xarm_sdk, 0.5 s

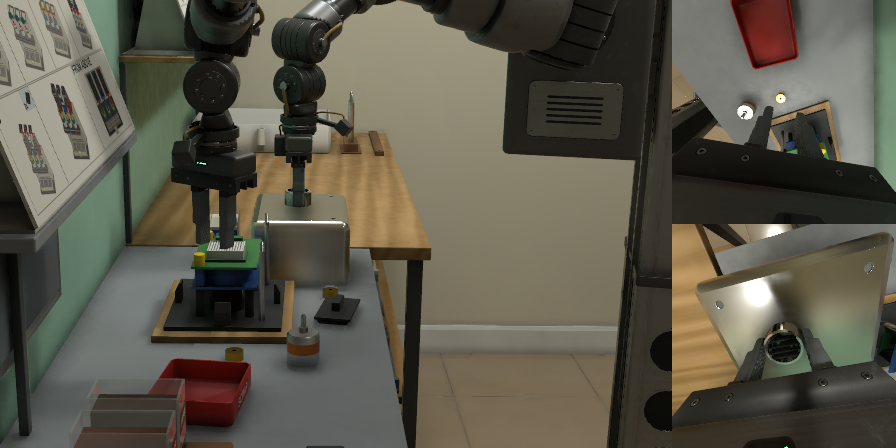R 512 -293 889, 0 0 -100, -22 98 0, 49. L 511 223 952, 0 0 -100, 93 -37 0, 31. Base. Camera 101 1509 1333, 18 -95 -26, -98 -19 2
right.set_servo_cartesian([512.0, -293.1, 889.4, -180.0, 0.1, -167.5])
right.set_gripper_position(381)
left.set_servo_cartesian([511.0, 222.9, 951.7, 180.0, 0.3, 68.4])
left.set_gripper_position(236)
base.move(0.0, 0.0, 0.0)

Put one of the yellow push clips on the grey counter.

right.set_servo_cartesian([515.1, -283.5, 935.2, -180.0, 0.1, -170.6])
right.set_gripper_position(492)
left.set_servo_cartesian([538.2, 168.5, 938.3, 179.9, 0.3, 68.5])
